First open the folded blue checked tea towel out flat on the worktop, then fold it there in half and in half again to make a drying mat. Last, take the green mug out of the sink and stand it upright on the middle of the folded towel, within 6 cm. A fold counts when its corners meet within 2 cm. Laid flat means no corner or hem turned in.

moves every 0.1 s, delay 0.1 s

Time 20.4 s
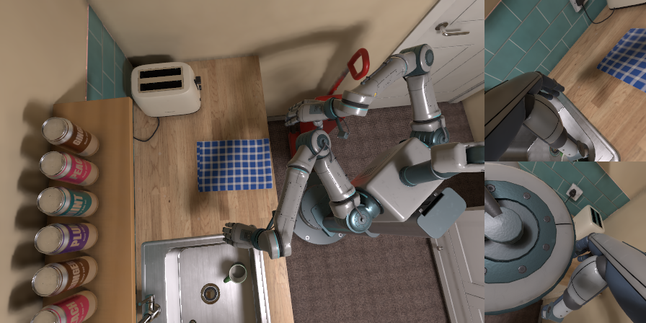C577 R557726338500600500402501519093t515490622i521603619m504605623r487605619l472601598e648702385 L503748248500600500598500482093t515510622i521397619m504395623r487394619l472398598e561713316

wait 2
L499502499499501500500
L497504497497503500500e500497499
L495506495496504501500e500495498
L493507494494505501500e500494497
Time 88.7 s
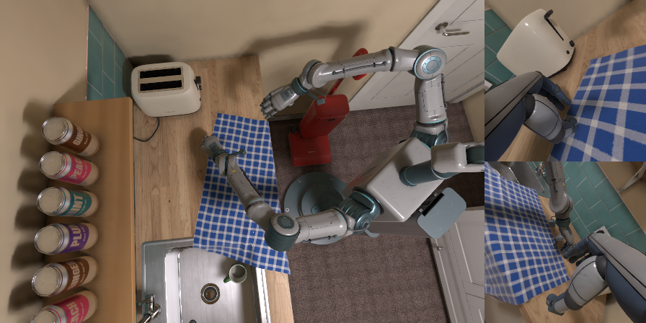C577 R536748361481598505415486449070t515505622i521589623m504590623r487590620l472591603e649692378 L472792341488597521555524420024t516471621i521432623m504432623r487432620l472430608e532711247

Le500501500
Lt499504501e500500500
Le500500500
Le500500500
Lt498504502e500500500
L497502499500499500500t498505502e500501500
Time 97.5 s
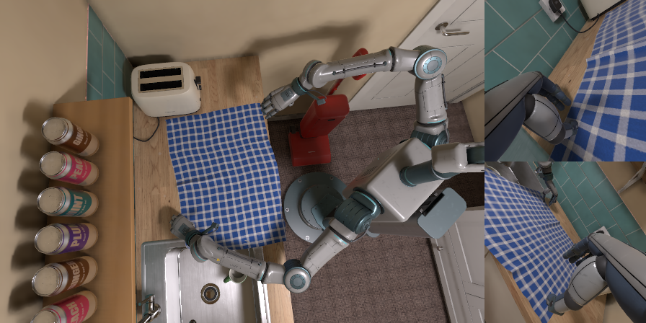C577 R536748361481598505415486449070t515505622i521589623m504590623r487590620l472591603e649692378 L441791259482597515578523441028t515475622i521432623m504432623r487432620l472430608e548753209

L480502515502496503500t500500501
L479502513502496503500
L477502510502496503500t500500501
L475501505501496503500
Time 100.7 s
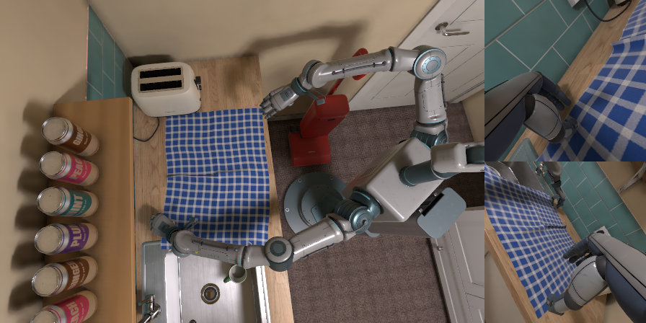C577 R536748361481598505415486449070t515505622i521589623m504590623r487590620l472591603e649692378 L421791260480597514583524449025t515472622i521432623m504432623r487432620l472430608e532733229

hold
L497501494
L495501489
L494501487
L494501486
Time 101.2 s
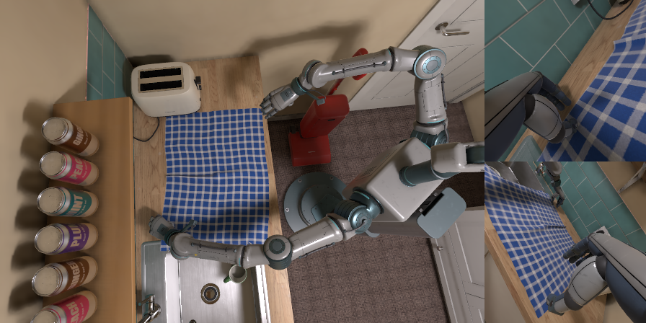C577 R536748361481598505415486449070t515505622i521589623m504590623r487590620l472591603e649692378 L420792258480597514583524449025t515472622i521432623m504432623r487432620l472430608e532734230

L494501486
L494500487499500500500t499502501
L494500486
L495499488
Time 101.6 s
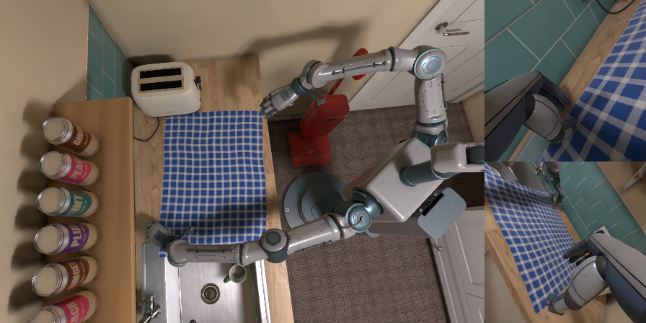C577 R536748361481598505415486449070t515505622i521589623m504590623r487590620l472591603e649692378 L417792252480597514583524449025t515472622i521432623m504432623r487432620l472430608e530737235

L497500493e495516518
Le499509510
hold
hold
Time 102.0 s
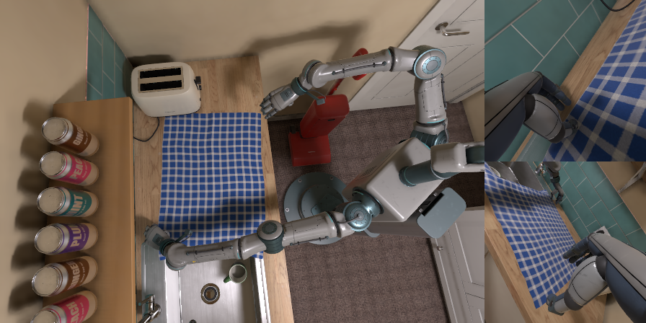C577 R536748361481598505415486449070t515505622i521589623m504590623r487590620l472591603e649692378 L416792249480597514583524449026t515473623i521432623m504432623r487432620l472430608e528743242

Lt500500499
hold
R499501498501496501500 L500495502498504502500t500513499i500488500m500488500r500490500l500489498
R498503493503489503500 L501485506495510504500t500525500i500479500m500478500r500479500l500482497e501488495
R497506485504485504500 L503478512494514506500t500521500e503480487
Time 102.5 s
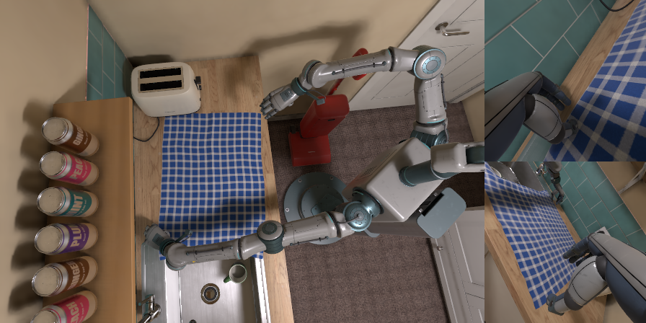C577 R536748360481598505417486447070t515505622i521589623m504590623r487590620l472591603e649693378 L416791249480597513581524447030t515475622i521430623m504430623r487430620l472428608e528742242

R495509477504483504500 L506479518493516506500t500512500r500486499l500488497
R492512469504482504500 L508482524493516506500i500495500
R489515463504483505500 L508485530493516506500r500498500l500497499
R488518458504483505500 L509488534493516507500
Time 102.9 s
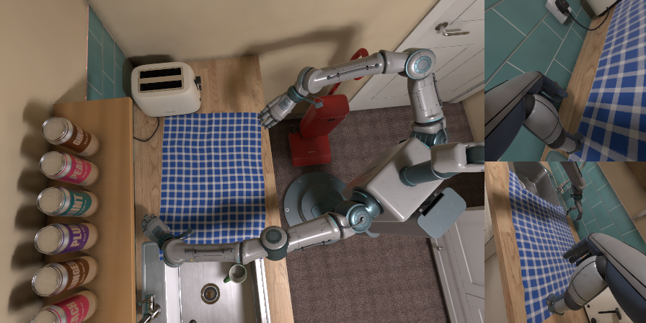C577 R534751353474596506431486429070t515505622i521589623m504590623r487590620l472591603e644699380 L418783255474596509567525430069t515495622i521412623m504411623r487411619l472411604e529734236

R488520455504483504500 L510491537492516506500
R487521452504483504500 L511492538492516506500
R487521453504484505500 L510495538493515506500
R487522453504484505500 L510497538493515506500
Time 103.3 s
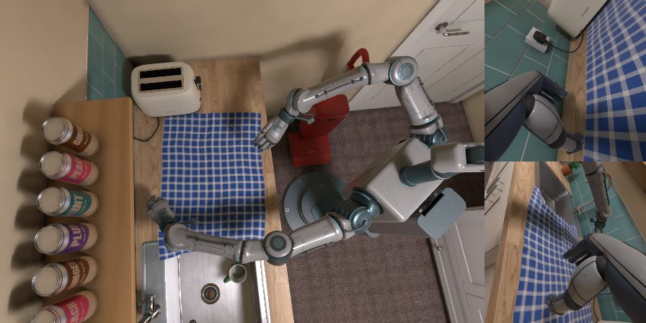C577 R527760331466594504455487411070t515505622i521589623m504590623r487590620l472591603e633705377 L422777272465593505543521412070t515495622i521410623m504410623r487410620l472409604e531729233

R487523454504483505500 L510500537493516506500
R488524457504483505500 L510501535493516506500
R489523462504483505500 L508504531493515506500
R491524467504483504500 L508507527493515506500
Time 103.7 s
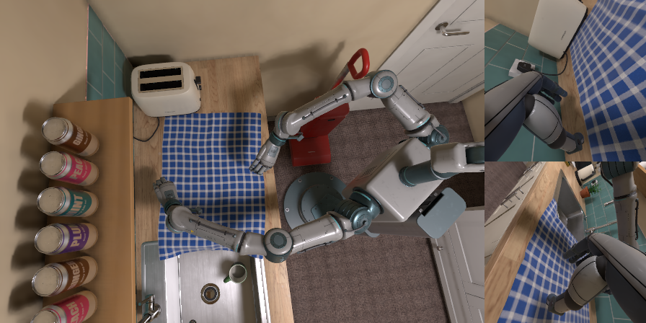C577 R521770311459591500480491402070t515505622i521589623m504590623r487590620l472591603e621714369 L426777288457590504519514403070t515495622i521410623m504410623r487410620l472409604e530727236

R492526474503485504500 L506511521494514505500
R495522482502490503500 L504510515496510504500
R498511492501495502500 L502506507498505502500
R500502498
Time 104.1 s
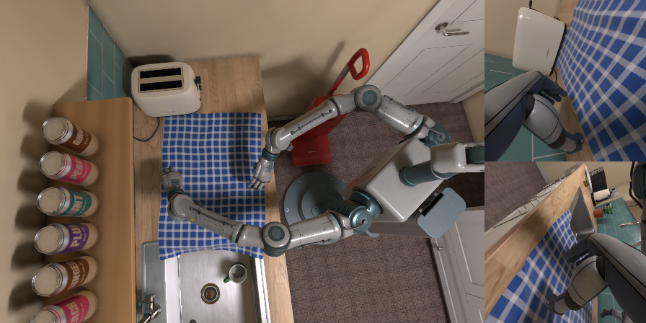C577 R517780299455589495502495400070t515505622i521589623m504590623r487590620l472591603e613725361 L429780298450587505499506400070t515495622i521410623m504410623r487410620l472409604e529727241

hold
hold
hold
hold
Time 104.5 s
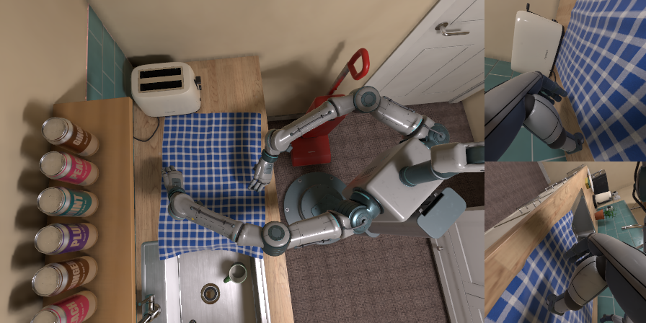C577 R518781299454588494503495400070t515505622i521589623m504590623r487590620l472591603e612725361 L429781298450586506498505400070t515495622i521410623m504410623r487410620l472409604e529728241

L499500500
hold
L500500500
hold
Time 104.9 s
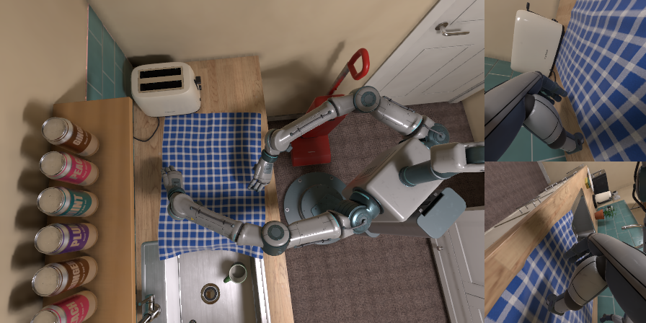C577 R517781299454589494503495400070t515505622i521589623m504590623r487590620l472591603e612725361 L429781298450586506498505400070t515495622i521410623m504410623r487410620l472409604e528728241

hold
R500513500 L500512504
R500525500 L500524508
R499527500 L499526507
R499521500 L499520503
